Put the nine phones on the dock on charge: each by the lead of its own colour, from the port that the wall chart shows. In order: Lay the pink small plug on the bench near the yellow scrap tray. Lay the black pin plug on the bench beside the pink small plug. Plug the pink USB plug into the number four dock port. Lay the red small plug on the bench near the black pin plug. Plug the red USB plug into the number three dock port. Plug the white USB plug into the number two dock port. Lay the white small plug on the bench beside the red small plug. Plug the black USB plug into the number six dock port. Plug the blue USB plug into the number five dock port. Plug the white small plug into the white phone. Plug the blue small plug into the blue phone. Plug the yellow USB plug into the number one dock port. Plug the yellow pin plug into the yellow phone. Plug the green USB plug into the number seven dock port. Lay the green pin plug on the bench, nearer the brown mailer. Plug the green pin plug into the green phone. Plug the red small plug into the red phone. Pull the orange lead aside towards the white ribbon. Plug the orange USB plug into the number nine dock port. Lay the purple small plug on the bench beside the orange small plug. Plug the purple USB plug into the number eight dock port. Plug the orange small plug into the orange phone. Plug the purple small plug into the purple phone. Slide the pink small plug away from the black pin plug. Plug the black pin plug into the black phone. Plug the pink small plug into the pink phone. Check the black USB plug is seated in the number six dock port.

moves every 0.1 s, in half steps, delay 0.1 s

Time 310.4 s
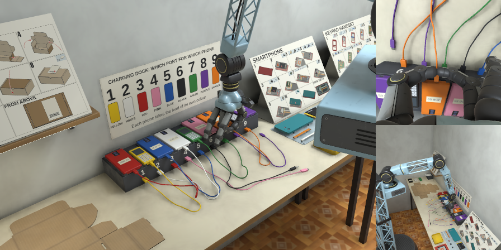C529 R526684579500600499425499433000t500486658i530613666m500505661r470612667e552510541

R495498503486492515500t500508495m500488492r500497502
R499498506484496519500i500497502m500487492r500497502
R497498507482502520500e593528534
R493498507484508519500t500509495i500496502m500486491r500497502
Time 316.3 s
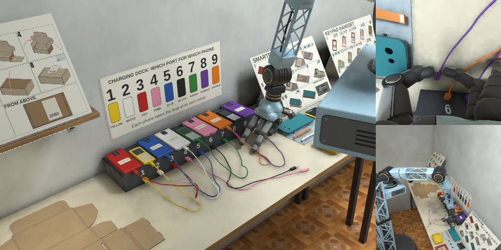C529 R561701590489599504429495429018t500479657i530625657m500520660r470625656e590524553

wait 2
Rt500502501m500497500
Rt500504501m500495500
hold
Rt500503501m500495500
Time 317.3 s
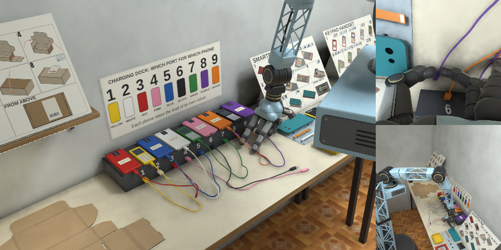C529 R561701590489599504429495429005t500484657i530625657m500512660r470625656e590524553

Rt500503501m500495500
Rt500498501m500495500
Rm500495500
Rt500504498i500497502m500494496r500497503
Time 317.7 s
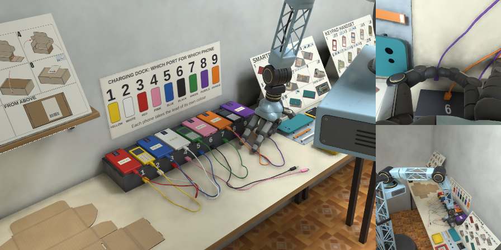C529 R561701590489599504429495429000t500485657i530625657m500507660r470625656e590524553

Rt500510495i500493506m500487491r500493506
Rt500514493i500493506m500482487r500493506
R499498498i500492506r500492506
R499488498i500492506m500481487r500492506
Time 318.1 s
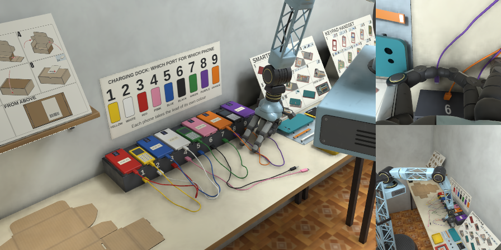C529 R561702589489599504429495429000t500487657i530621660m500506659r470619662e590525553

R500474500t500513493i500492506r500492506
R500460500i500492506r500492505
R500460500t500510495i500492505m500484490r500492505
R500474500t500507497i500492505m500489494r500492505
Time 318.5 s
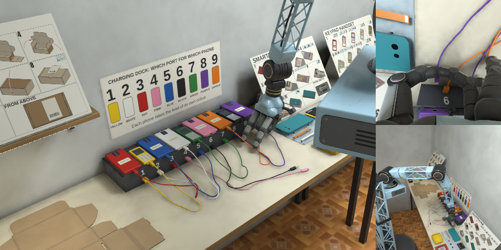C529 R561694589489599504429495429000t500488657i530610668m500506660r470608670e591518552

R502488499t500506497i500492505m500490494r500492505
Rt500504498i500492505m500494496r500494503
R500498500t500503498i500497502m500495497r500500499
Ri500503498r500505497
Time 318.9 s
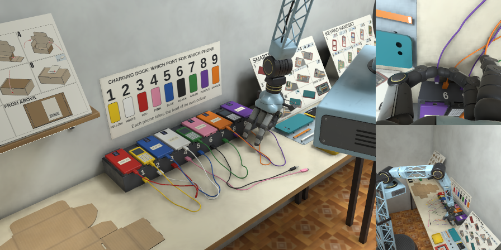C529 R561693589489599504429495429000t500487658i530602673m500507660r470600674e591516552

Ri500506496r500508496
Ri500506496r500507496
hold
R497480502498502494500i500503498r500502498
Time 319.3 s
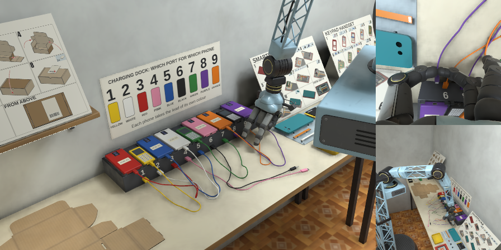C529 R561693589489599504429495429000t500487658i530607670m500507660r470608670e591516552

R489446505493506483500e429452479
R478440513491506480500i500502499r500502499e412456477
R470468524493506483500i500503499r500502499e425490484
R477494526495504489500i500503498r500503498e448512493
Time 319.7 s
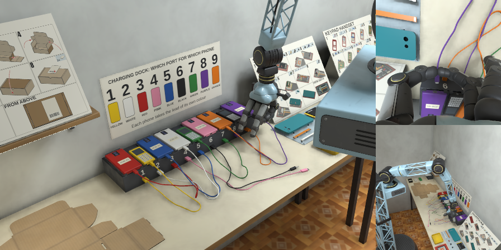C529 R559684591499600500427499432000t500487658i530610668m500507660r470611668e580509549

R487500519495502493500
R493498507r500501499
R497498502500500497500i500499500
Rr500499501
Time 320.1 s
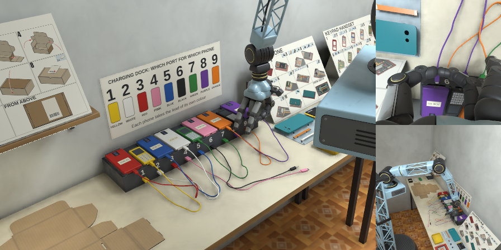C529 R556683595503600497426501433000t500487658i530612667m500507660r470612666e573512548

Ri500499501
hold
hold
hold
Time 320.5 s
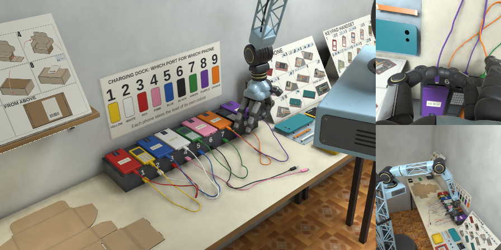C529 R556683595504600497426501433000t500487658i530611667m500507660r470612667e572512548

R493500507
R488500514503500500500
R488502514
R491504509
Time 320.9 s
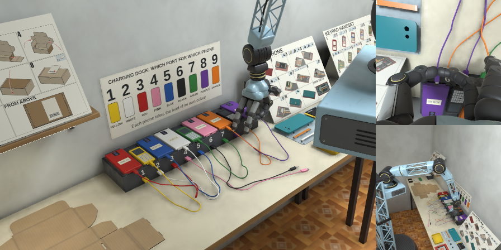C529 R554684597504600499426502433000t500487658i530611667m500507660r470611667e571513548

R495506506
R495506506
R491502509
R490498510m500494497
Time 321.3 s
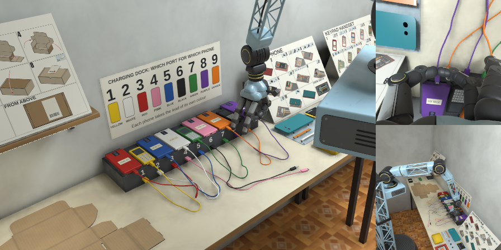C529 R553685598504600498426502433000t500487658i530611667m500507660r470611667e571514548

R490496510t500504498m500494496
R487496509t500505498m500493496r500499500
Rt500505497m500492495
Rt500506497
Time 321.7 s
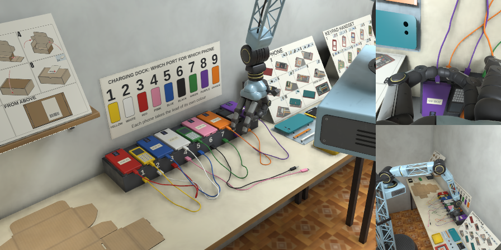C529 R553685599504600498425502433000t500487658i530611667m500506661r470610668e571515548

Rm500491494
Rt500507496i500499501m500490494r500500501
Rm500489493r500499501
Rt500508496i500498501
Rt500508495i500498501m500488492r500497502
R487496502503500498500t500509495i500497501m500487492r500498501
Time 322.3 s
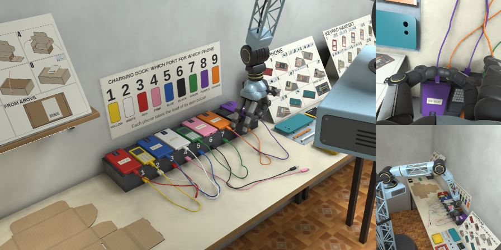C529 R553685599504600498425502434000t500487658i530609669m500506661r470609669e571515548

R488492496505500494500i500497501m500486491r500497502
R489492498503498498500
R490496503498498501500t500511494i500498502m500485490r500497502
R493500507502498499500
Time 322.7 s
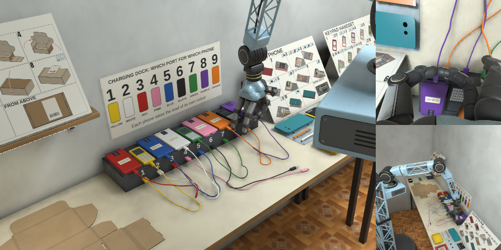C529 R552684598506600500425504434000t500487659i530606670m500506661r470606670e567513547

R490500510505498494500t500512493i500497502m500483489r500497502
R486498508502500499500
R487496509496500505500t500513492i500496502m500482487r500497501
R489498513498498504500i500497502m500481486
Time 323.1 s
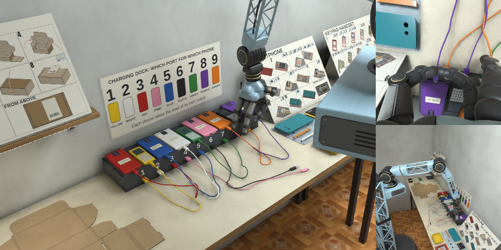C529 R552684598507600500425505434000t500487659i530603672m500506661r470603672e565513546

R488498514503498500500t500514491i500497502m500480486r500497501
Rt500514491i500497502m500479485r500497502
R486498512
Rt500515490i500497501m500478484r500496502
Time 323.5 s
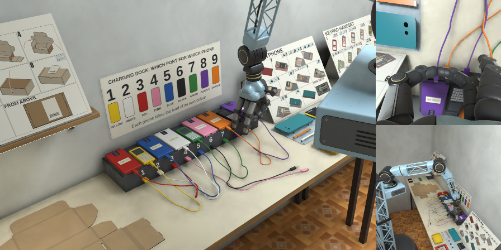C529 R553684598507600501425505434000t500488659i530600674m500506661r470600674e566513546

hold
hold
R495500503i500498501m500477483r500498501
R502500496500500500500
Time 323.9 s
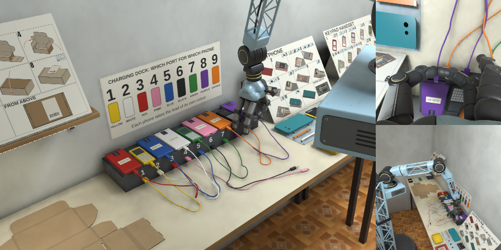C529 R553684598506600501425505434000t500488659i530597675m500506661r470596676e566513546

R507500490
R511500485
R513496484
R511494487t500512492i500498501m500482487r500498500
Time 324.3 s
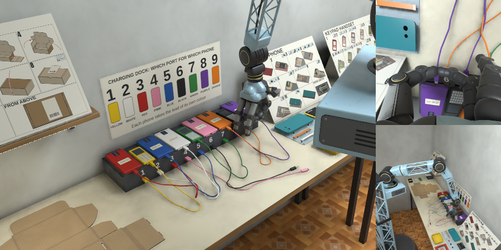C529 R554684596507600501425505434000t500488659i530595676m500506661r470595676e566512546

R508496494t500509495i500497501m500487492r500497501
R502498499t500508495i500498501m500488492r500499501
hold
Ri500501499r500501500
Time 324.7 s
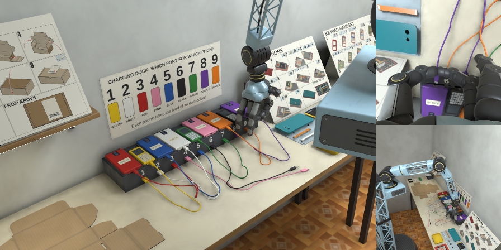C529 R555683595507600501425505434000t500488659i530593677m500506661r470594677e567510546

hold
hold
R497502507507494495500
R493502515512490489500
R489502513510494490500t500509495i500501500m500487492r500501499
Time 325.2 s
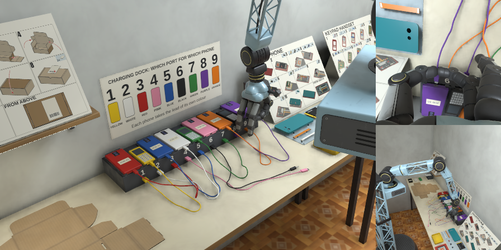C529 R555684596509600504427509432000t500488659i530594676m500506661r470594677e565511545

R490504510t500510494m500485490
R496506508i500500501m500486491r500500499
R496506508t500508495m500488492
R492502506i500499500
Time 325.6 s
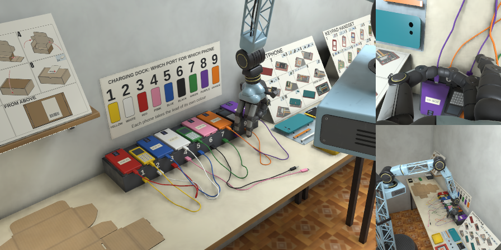C529 R554685598512599507428513432000t500488659i530595676m500506662r470594676e558512543

R490498507t500509494m500487491
R491496509t500510494m500485490r500501500
R489496508t500512492m500483488
Rt500513492i500501500m500481487
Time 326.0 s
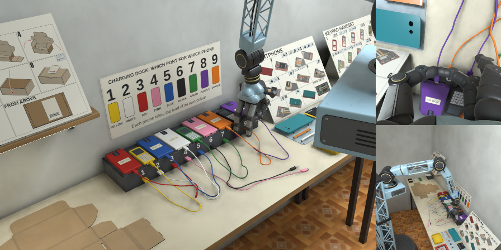C529 R553685598512599507428513432000t500488659i530594676m500506662r470595676e558513543

Rt500514491m500479485
R490498510t500515490m500477483
hold
hold
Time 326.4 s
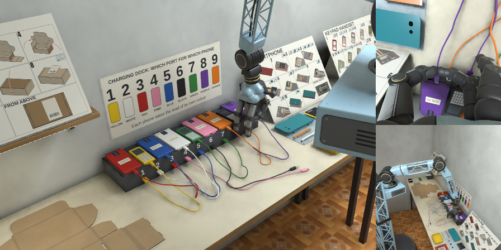C529 R553685598512599507428514432000t500488659i530595676m500506662r470595676e558513543

R490494503505498497500
R490492497507498495500
hold
R491496501498500501500
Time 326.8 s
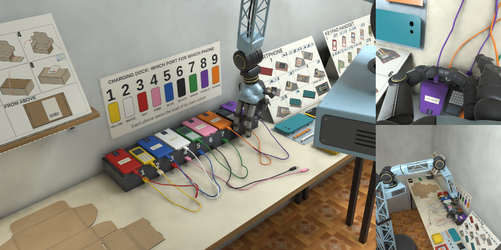C529 R553684598514599509429517432000t500488659i530595676m500506662r470595676e554512542

R492498506502498499500
R490498507507498495500
R487498506502500499500
R487496509496500505500
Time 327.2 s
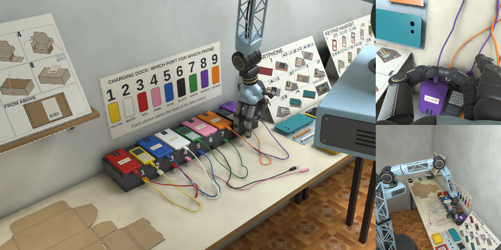C529 R553684598516598510429518432000t500488659i530595676m500506662r470595676e551513541

R491496511499498506500
R488496511503498500500
hold
hold
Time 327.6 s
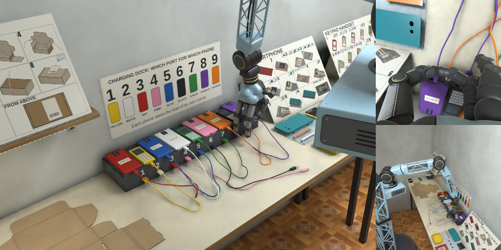C529 R553684598515598509429517432000t500488659i530595676m500506662r470595676e553513541

R488496511503498500500
hold
hold
hold
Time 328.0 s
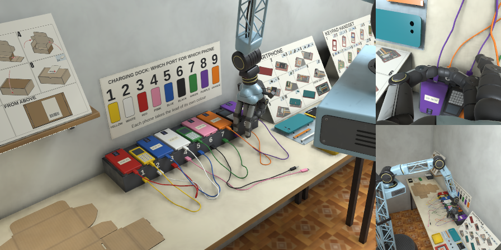C529 R553684598516598510429518432000t500488659i530595676m500506662r470595676e552512541

R497498502
R504500495500500500500
R509500489
R513498484
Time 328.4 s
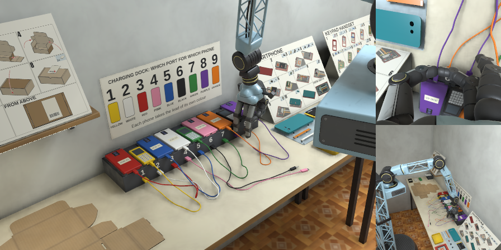C529 R553684597515598510429518432000t500488659i530595676m500506662r470595676e551512541

R511494485i500499500m500479485r500499501
R508494487t500511493i500498501m500484489r500498501
R505498494t500508495i500498501m500487492
Ri500499500
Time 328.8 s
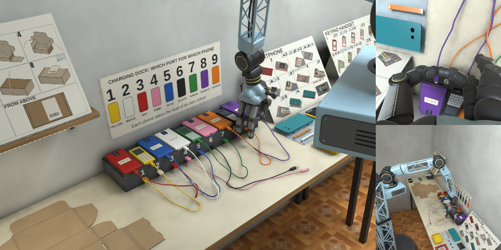C529 R555683594515598510429518432000t500488659i530593677m500506662r470593677e552510540

R502500499i500501500
Rr500501500
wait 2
R500500503500500497500
R497500507500498493500
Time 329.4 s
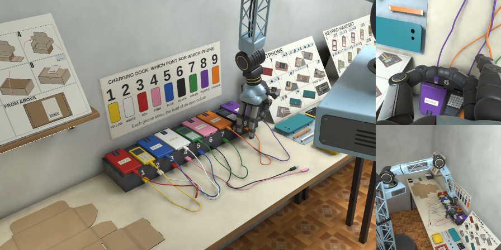C529 R555683594515598510429518432000t500488659i530594677m500506662r470594677e552510540

R495502506499498491500
R496502505499498491500
R499500506
hold
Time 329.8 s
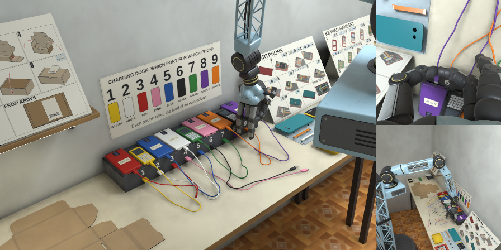C529 R555684596521597510431521431000t500488659i530594677m500506662r470594677e547512539

hold
hold
hold
R497496502500502500500
R495494506500504500500
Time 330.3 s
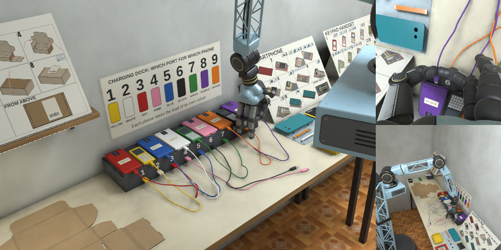C529 R555684596521597510431522431000t500488659i530594677m500506662r470594677e547513539

R493498507
R495504506
R498508504
R500508503
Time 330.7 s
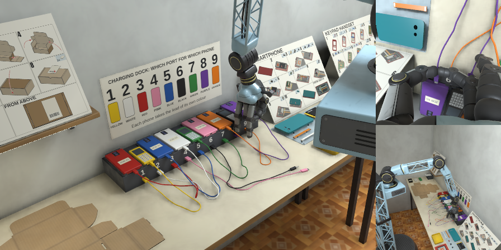C529 R554684598522597509430522432000t500488660i530594677m500506662r470594677e547514539

R498506504
hold
R498502504
R496500505t500509494i500500499m500486491r500500499
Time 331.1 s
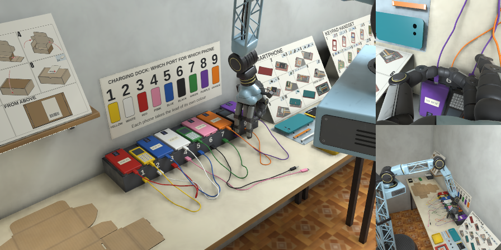C529 R554685598521597509430522432000t500488659i530594677m500506662r470594677e547515539

R496500505t500510493m500484489
R495500506t500512492m500482488
R493498507t500513491m500480486r500501500
R491498509t500514490m500478484
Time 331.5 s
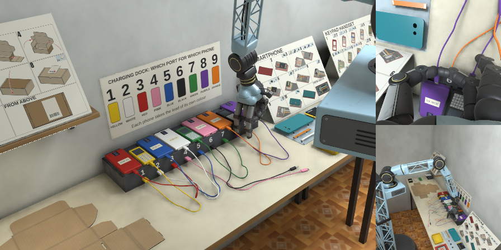C529 R554685598522597509430522432000t500488659i530594676m500506662r470594676e547515540

Rt500516489m500477483
hold
hold
R493498505
R497500502
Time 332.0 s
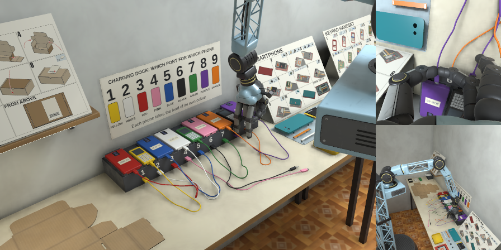C529 R554685599521597509430522432000t500488659i530594676m500506662r470595676e547515540

R498500501
hold
hold
R497500502495500506500
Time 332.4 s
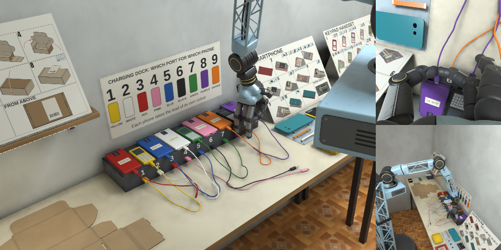C529 R554685598521597509430522432000t500488659i530594676m500506662r470595676e547515540

R498498504490502510500
R499498506488502511500
R496498505490500510500
R493498505498500504500
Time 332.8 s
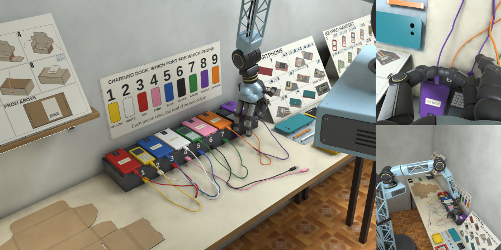C529 R554685598515599502428512432000t500488659i530594676m500506662r470595676e559515544

R493498505507498495500
R491498504509498491500
R491498504510498490500
R495498506509498491500
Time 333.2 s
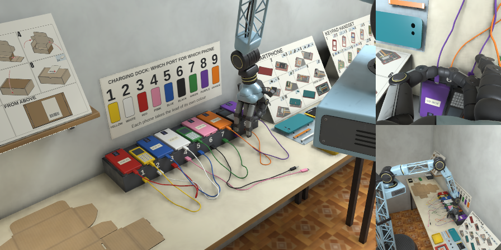C529 R554685599519598506429518432000t500488659i530594676m500506662r470595676e554515542

R495498506507498493500
R492498506502500499500
R491496504496500505500
R492496506500500503500
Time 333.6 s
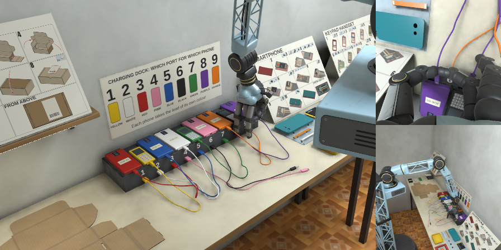C529 R554685599520598508430520432000t500488659i530594676m500506662r470595676e549515540

R491496504503500498500
hold
hold
hold
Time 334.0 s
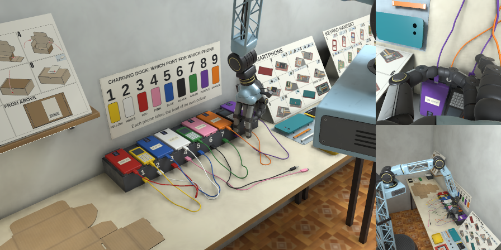C529 R553684598522597509430522433000t500488659i530594676m500506662r470595676e547515539

hold
hold
R497500502
R500500500
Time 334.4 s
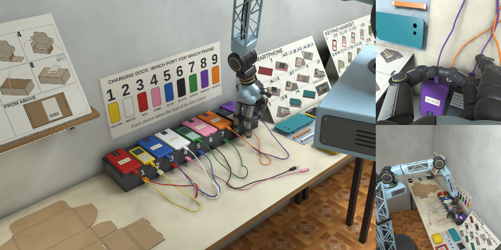C529 R553684598522597509430522433000t500488659i530594676m500506662r470595676e547515539

R502500499
R503502500498500501500
hold
hold
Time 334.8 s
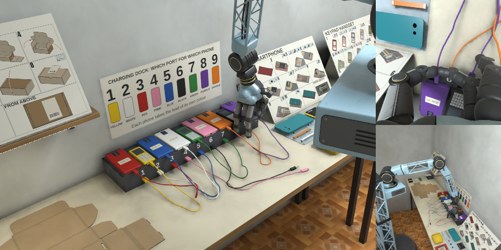C529 R554684599521597509429521432000t500488659i530594676m500506662r470595676e548514540

Rt500514491m500478485r500499500
Rt500513491i500499501m500480486
Rt500509494i500498501m500485491r500498501
Rt500508495m500487492
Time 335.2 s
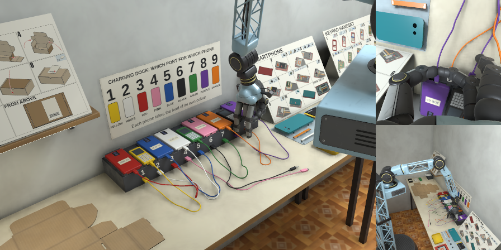C529 R554684599521597509429521432000t500488659i530594676m500506662r470594677e548514540

Rt500510494i500499500m500485491r500501500
Rt500508495i500501500m500487492r500501500
hold
Rt500510493m500485490
R498500501t500511493m500483489r500500499
R498500504t500512492m500481487
R496500505t500509494i500499500m500486491r500499500
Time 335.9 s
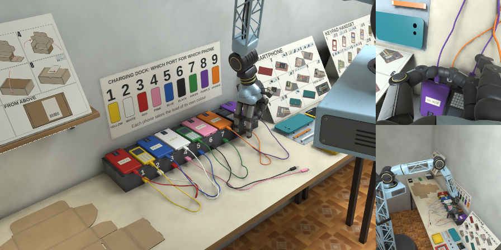C529 R554684599521597509429521432000t500488660i530594677m500506662r470594676e548515540

R495500506m500485490
Rt500511493m500483489r500501500
R493498507t500512492i500501500m500481487
R491498509t500513491m500479485
Rt500515490m500477484
Rt500515489m500476482
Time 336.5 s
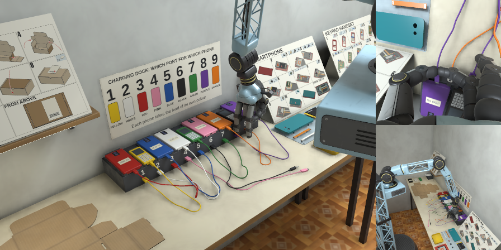C529 R554685599521597509429521432000t500488659i530594677m500506662r470595676e548515540

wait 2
R492498506501498502500
R492498503500498503500
R491498504498498504500
R490498507496498505500
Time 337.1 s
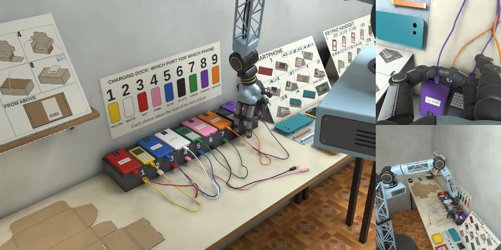C529 R554684599520598508430520432000t500488659i530594677m500506662r470595676e550514541

R487498509501498502500
R485498510505498497500
R483498510502498499500
R484498512496498505500
